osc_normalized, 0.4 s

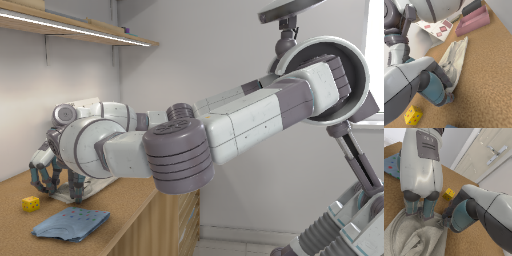R 913 154 32, -2 -4 -100, 28 96 -5, 0, tips 22 43 153, 33 58 154, 6 57 153. L 804 168 24, 4 -9 -100, -49 87 -10, 19, tips 21 -35 154, 30 -73 155, 6 -76 154. Base. Camera 281 1144 428, 15 -97 -17, -99 -15 0

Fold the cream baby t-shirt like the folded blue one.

[0.000, 0.000, 0.000, 0.000, 0.000, 0.000, 1.00, 0.000, 0.000, 0.000, 0.000, 0.000, 0.000, 0.000, 0.000, 0.000, 0.000, 0.000, 0.000, 0.000, 0.000, 0.000, 0.97, 0.000, -0.025, -0.004, 0.000, 0.042, -0.005, 0.000, 0.037, 0.001, 0.000, 0.000, 0.000]
